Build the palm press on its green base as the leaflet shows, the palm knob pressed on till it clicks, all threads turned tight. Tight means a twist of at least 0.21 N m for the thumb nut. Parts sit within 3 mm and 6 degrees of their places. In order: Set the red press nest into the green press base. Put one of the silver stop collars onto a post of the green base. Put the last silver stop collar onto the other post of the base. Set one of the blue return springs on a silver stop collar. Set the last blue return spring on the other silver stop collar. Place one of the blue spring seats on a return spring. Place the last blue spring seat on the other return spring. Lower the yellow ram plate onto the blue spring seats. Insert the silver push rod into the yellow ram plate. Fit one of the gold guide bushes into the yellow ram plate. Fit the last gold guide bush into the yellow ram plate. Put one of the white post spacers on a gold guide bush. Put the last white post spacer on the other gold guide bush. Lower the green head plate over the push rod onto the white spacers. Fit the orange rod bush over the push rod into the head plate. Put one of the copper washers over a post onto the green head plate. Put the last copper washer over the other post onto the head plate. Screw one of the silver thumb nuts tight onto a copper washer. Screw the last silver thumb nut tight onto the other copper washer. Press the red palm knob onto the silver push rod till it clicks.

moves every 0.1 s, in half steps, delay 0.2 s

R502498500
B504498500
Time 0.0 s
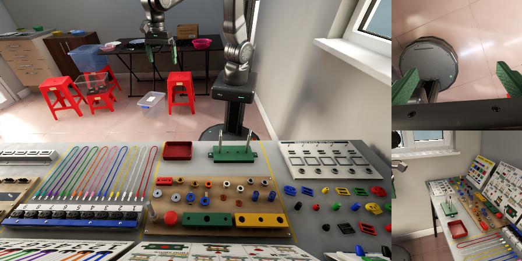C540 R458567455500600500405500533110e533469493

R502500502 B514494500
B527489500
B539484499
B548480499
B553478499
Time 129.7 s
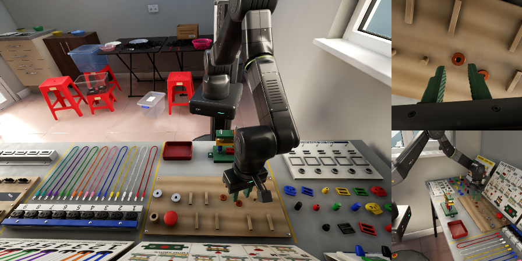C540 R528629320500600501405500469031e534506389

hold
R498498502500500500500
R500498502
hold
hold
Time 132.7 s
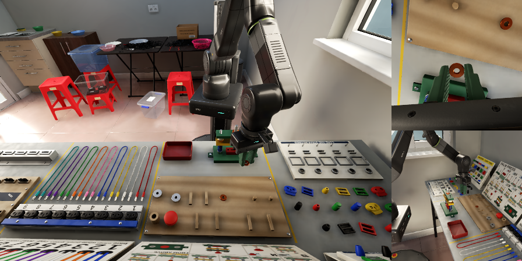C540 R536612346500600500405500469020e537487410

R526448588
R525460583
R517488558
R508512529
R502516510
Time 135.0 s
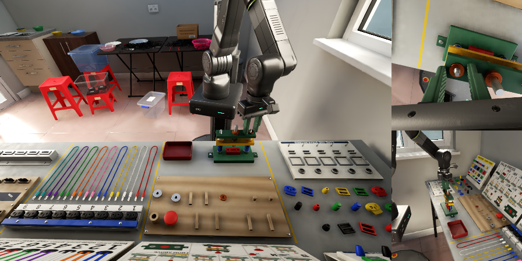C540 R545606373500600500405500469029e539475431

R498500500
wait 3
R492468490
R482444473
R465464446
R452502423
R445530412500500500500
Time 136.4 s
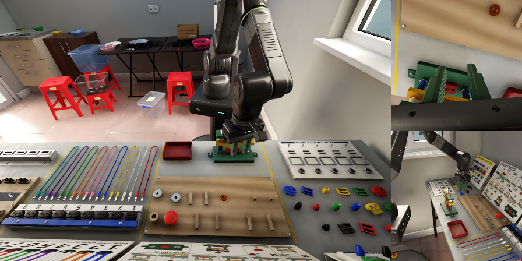C540 R528609345500600501405501469029e533484413

R456566432
R462564441
R474554459
R485540477
R494520491
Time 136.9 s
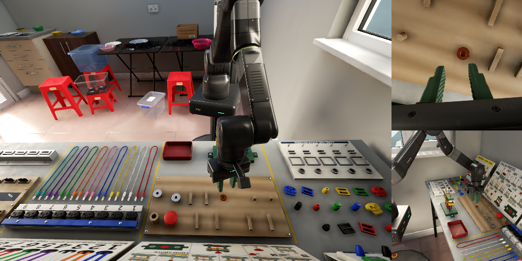C540 R517627327500600501405500469032e528501393

hold
hold
hold
R500514502
R500528502500500500468
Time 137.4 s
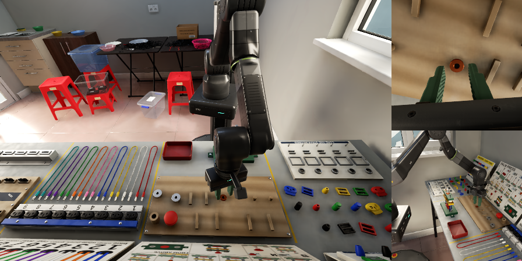C540 R516631325500600500405500469032e527506389

R498522502
R498506502
hold
hold
hold
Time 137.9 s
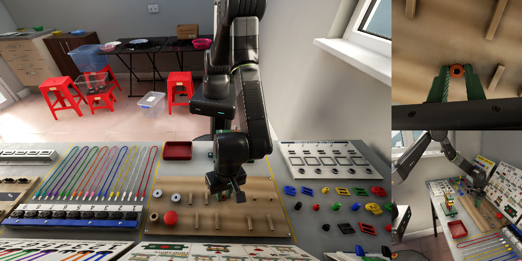C540 R515635325500600500405500469021e528508387

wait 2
R500472518
R502446536
R502434557
R502436571
R501436580
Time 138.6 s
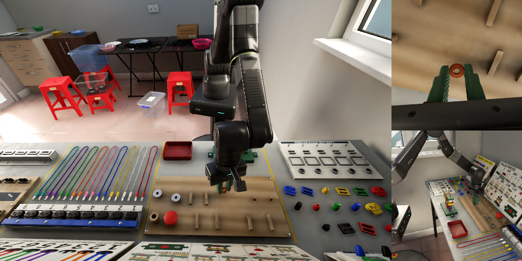C540 R516627330500600500405500469020e528503391

R502436582
R502438582
R504438583
R504440583
R502442584
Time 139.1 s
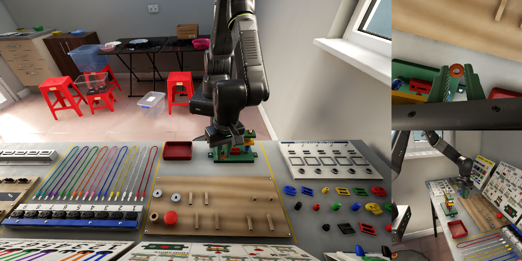C540 R517611351500600500405500469020e527485411

R502448582
R502460575
R504488552
R502514526
R500516508
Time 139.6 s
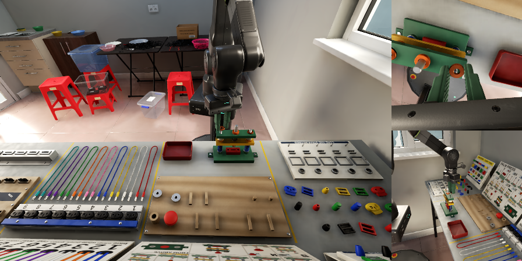C540 R518598372500600500405500469020e526473434

R498506502
hold
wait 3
R500500500
hold
hold
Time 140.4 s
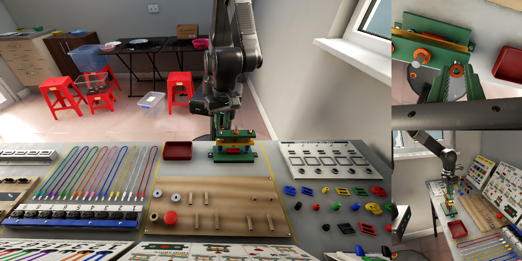C540 R518600374500600500405500469020e526473435

hold
R500512500
R500524500
R500526502
R500522502
hold
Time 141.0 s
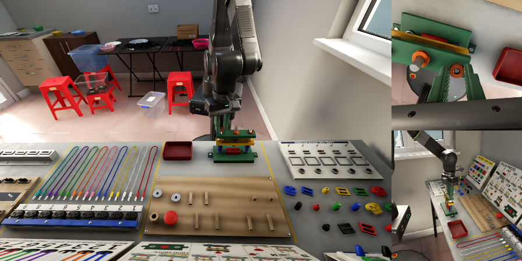C540 R518603373500600500405500469020e527474432

hold
hold
hold
R500500500500500500510
R500500500500500500509
hold
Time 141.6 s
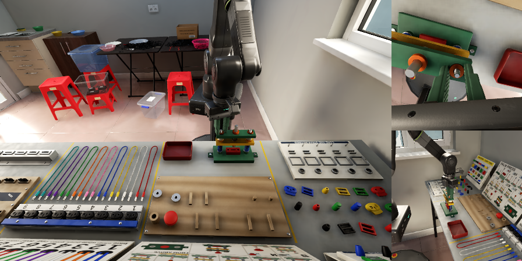C540 R518606373500600500405500469020e527474430

hold
hold
hold
hold
hold
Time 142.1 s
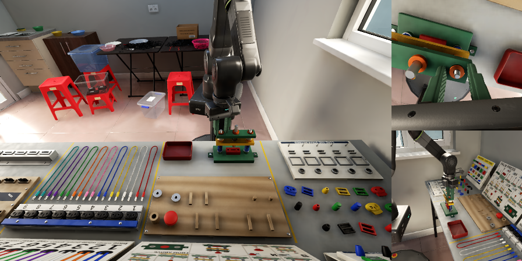C540 R518606373500600500405500469029e527475430

R492472493500496500500
R482448482500492500500
R462460459500488498500
R445490436500484500500
R438516426500484500500
R439530428500484500510
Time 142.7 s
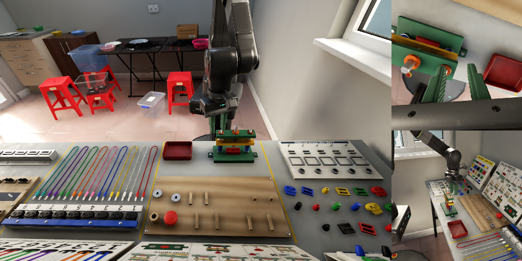C540 R512599367501600500407501462029e525474432

R440538431498484500500
R442542433498484500500
R442544433498484500500
R442546435498484502500
R445550436498484502500
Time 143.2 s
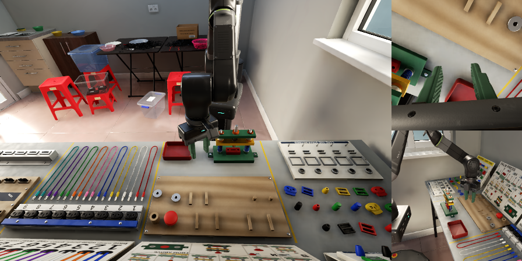C540 R496608347501600500414501449039e518484412

R447552436500484500500
R450552440500484500500
R453550445498486500500
R465542461498488500500
R478532474498492500500
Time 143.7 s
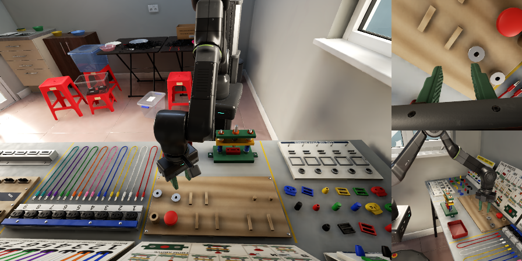C540 R481622329501600501423501436039e509500394

R491516488
hold
hold
hold
hold
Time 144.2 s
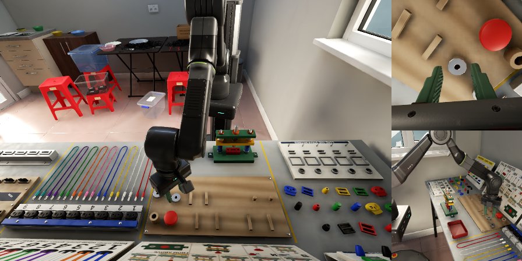C540 R477628324500600500426500433039e505508388

hold
R498510502500498500500
R498524502500496500500
R498530502
R500524502
R500514502
hold
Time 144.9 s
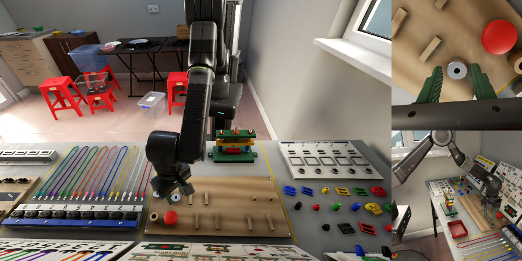C540 R477633324500600500427500431039e505511386

hold
R500498502500500500461
hold
hold
hold
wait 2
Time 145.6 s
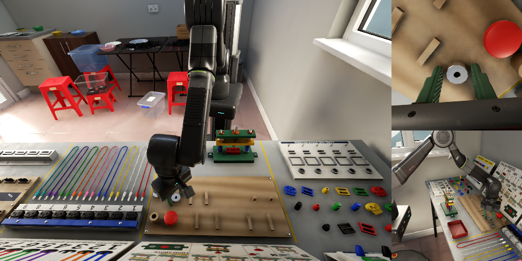C540 R477634324500600500427500431036e505512385

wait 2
R521472510500492500500
R543448519500482500500
R566438530498474500500
R579444540500470500500
R586446544500468500500
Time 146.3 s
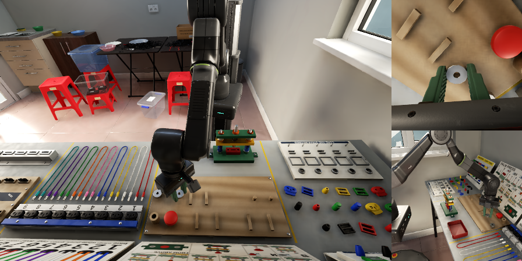C540 R481629326500600500432500427028e508507389

R588450546500468500500
R587450548502470500500
R585450551502470500500
R586452553500468498500
R584454555500468498500
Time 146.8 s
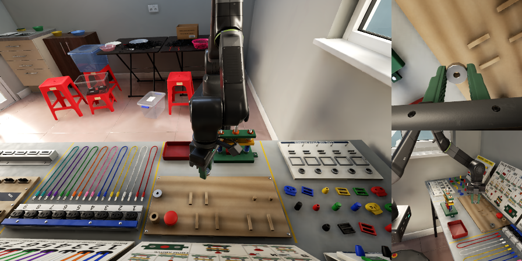C540 R504615338500600500456500410028e521492402

R582456557502468500500
R583456559502468500500
R580460564500468500500
R577464569500470498500
R570472575502470498500
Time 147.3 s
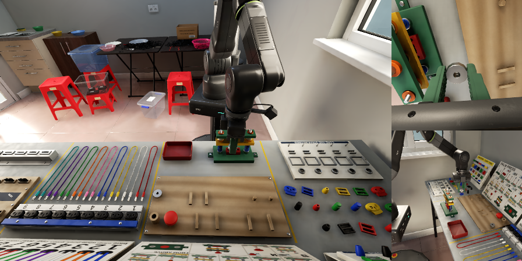C540 R527603352500600500485500401028e531480419

R560484575502472500500
R540502559500478500500
R518516537500486498500
R504516518502492498500
hold
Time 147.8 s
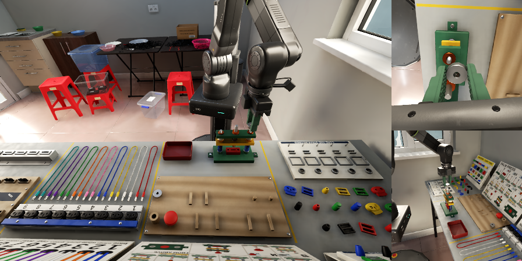C540 R544598371500600500511500401028e536473435

hold
hold
R498506500
R498512500
R500516500
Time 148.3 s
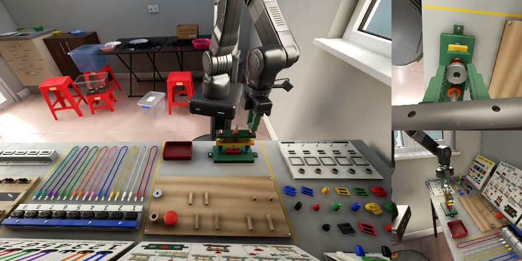C540 R545600373501600500514500401028e537473435

R500514500
hold
hold
R500500500500544500500
R500500500500586500500
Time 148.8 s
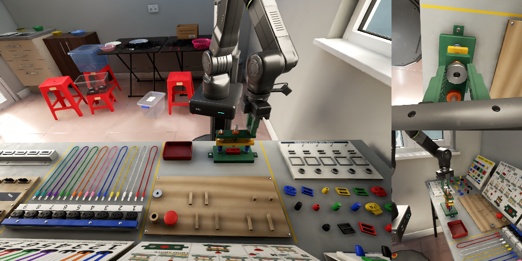C540 R545603373500600500514500401028e538474433

R500502500500600500500
R500502500500602500500
R500500500500604500500
R500500500500604500500
R500500500500602500500
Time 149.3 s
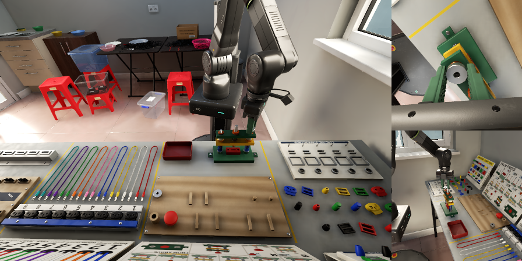C540 R545603372501600500440500420028e538474433

R500500502500602500500
R500500502500602500500
R500500502500602500500
R500502502500604500500
R500502502502604500500
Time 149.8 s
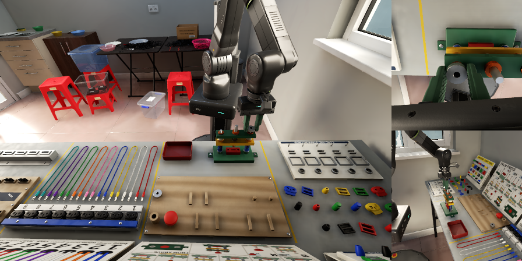C540 R545603372500600500400500503028e538474433

R500500502502602500500
R500500502500602500500
R500500502500602500500
R500500502500602500500
R500500502500602500500
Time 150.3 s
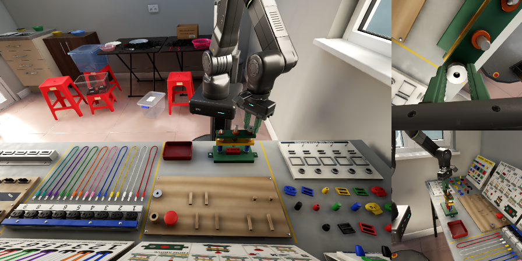C540 R544603372500600500445500584028e538474433

R500500502500602500500
R500502502500604500500
R500502502500604500500
R502500502500602500500
R502500502500594500500
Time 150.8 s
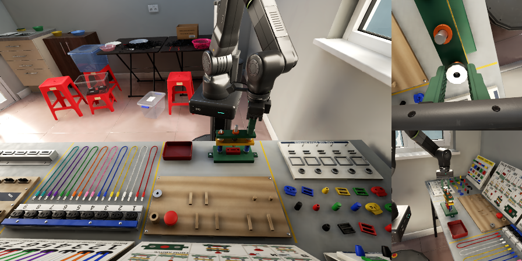C540 R544603373500600500538500593028e538474433

R500500502500560500500
hold
hold
hold
R500500502500500500510
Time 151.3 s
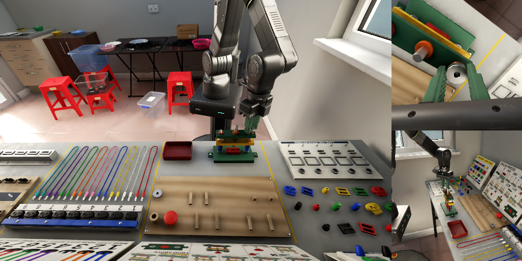C540 R544603373500600500581500559028e538474433

R500500502500500500509
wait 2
R500500500
hold
R498500502500476500500
R498500502500432500500
R500498502500400500500
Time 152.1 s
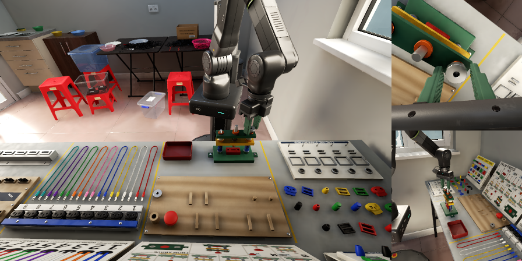C540 R545604372500600500581500559037e538475433

R500498500502392500500
R498498500502392500500
R498500500500390498500
R498500502500390498500
R498498502500390500500
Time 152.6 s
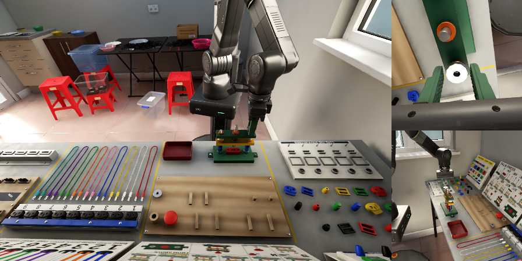C540 R545604372500600501509499600037e538475432

R498498502500390500500
R500500502500392500500
R498500502500392500500
R498498502500390500500
R498498500500390500500
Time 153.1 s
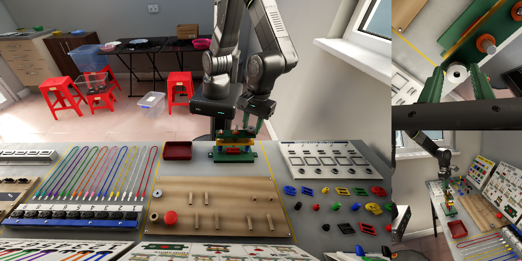C540 R545604373500600500419500559037e538475432

R500500500500392500500
R500500500500392500500
R498498502500390500500
R498498502500390500500
R498500502500390500500
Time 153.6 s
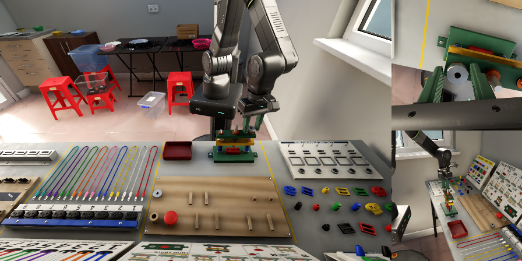C540 R545604372500600500408500462037e538475432

R498500502500390500500
R498498502500392500500
R498498500500392500500
R500500500500390500500
R500500502500390500500
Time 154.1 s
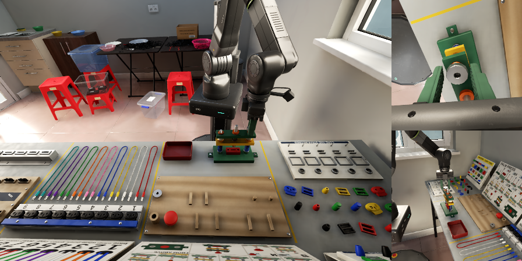C540 R545604373500600500485500401037e538475433

R500498502500390500500
R498498502500392498500
R498498500500392498500
R498498500500390500500
R498500500500390500500
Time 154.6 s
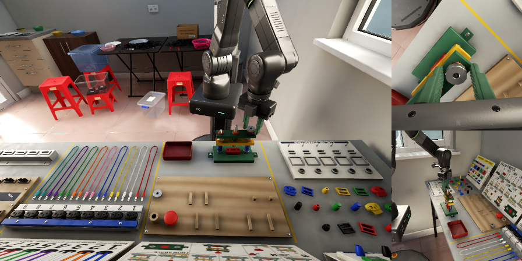C540 R545604373500600500577500436037e538475432

R498500502500416500500
R498498502500460500500
R500498502
hold
R498500500500500500463
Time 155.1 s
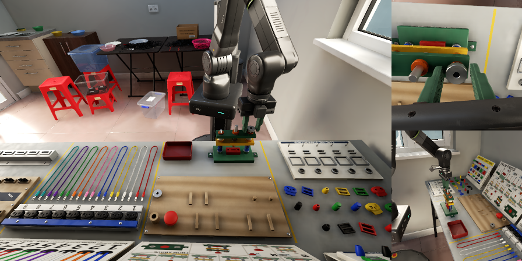C540 R545604373500600501599500511037e538475432

hold
hold
R500498502
hold
hold
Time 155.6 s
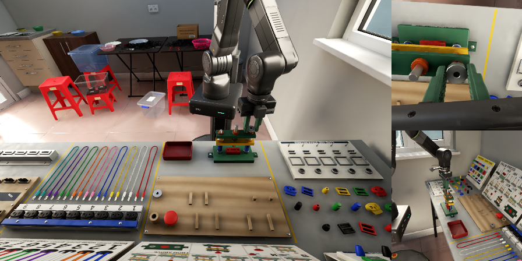C540 R545604372500600501599500511028e538475432

R500498502500524500500
R500498502500568500500
R500498502500600500500
R500498502498610500500
R500498502498610500500
R500498502500610500500
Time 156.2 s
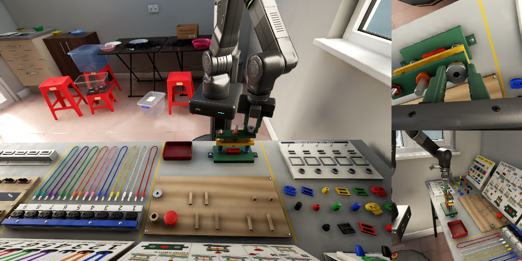C540 R545604372500600501591500459028e538475432

R500498502500610500500
R500498502500610500500
R500498502500610500500
R500498502500612500500
R500498502500612500500
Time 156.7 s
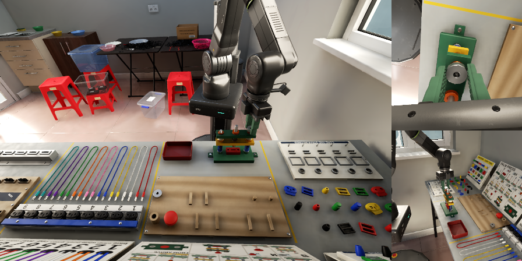C540 R544604373500600500512500401028e538475432

R500498502500610500500
R500498502500610500500
R500498502500610500500
R500498502500610500500
R500498502500608500500
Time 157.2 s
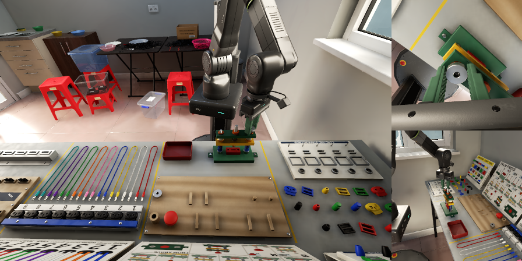C540 R544604373500600500421500439028e538475432

R500498500500608500500
R500498500500610500500
R500498500500610500500
R500498500500610500500
R500498500500610500500
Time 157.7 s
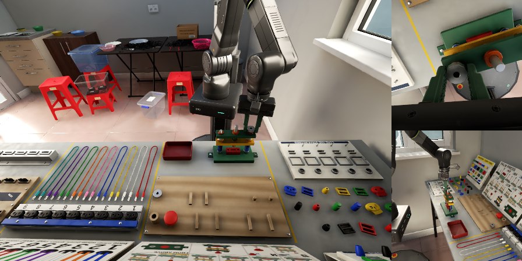C540 R545604373500600500407500536028e538475432

R500498502500610500500
R500498502500608500500
R500498502500608500500
R500498502500610500500
R500498502500610500500
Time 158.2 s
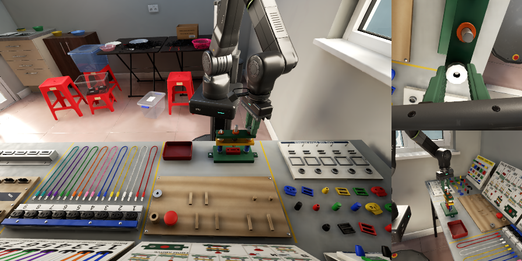C540 R545604373500600500483500598028e538475432

R500498502500610500500
R500498502500610500500
R500498502500584500500
R500498502500542500500
hold
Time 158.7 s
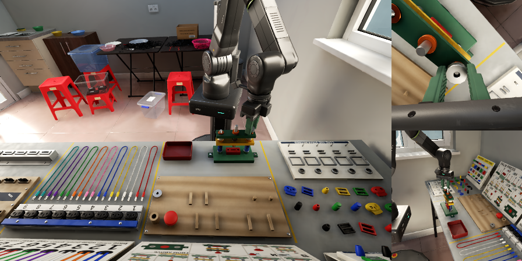C540 R545604372500600500574500567028e538475432

hold
R500498502500498500510
R500498502500498500509
hold
hold
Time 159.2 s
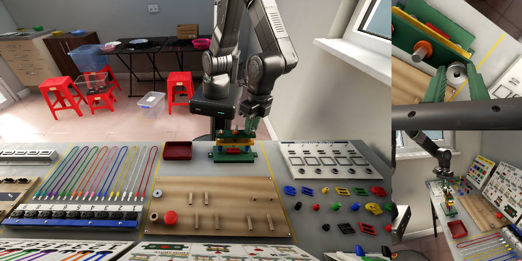C540 R545604372500600500581500559029e538475432

R498500502500492500500
R498500502500454500500
R498498502500414500500
R498498500500394500500
R498498500500390500500
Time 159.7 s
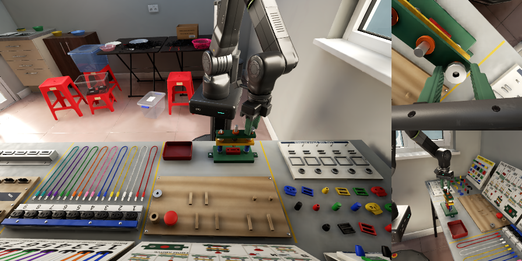C540 R545604373500600500565500576037e538475432

R498500502500392498500
R498500502502392498500
R498498502500390500500
R500498500500390500500
R500498502500390500500
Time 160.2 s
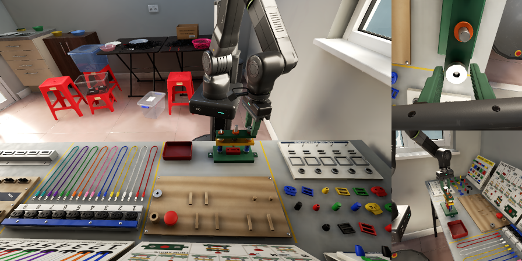C540 R545604373500600500469500595037e538475432

R498500500500392500500
R498500500500392500500
R498500502500390500500
R498498502500390500500
R498498502500390500500
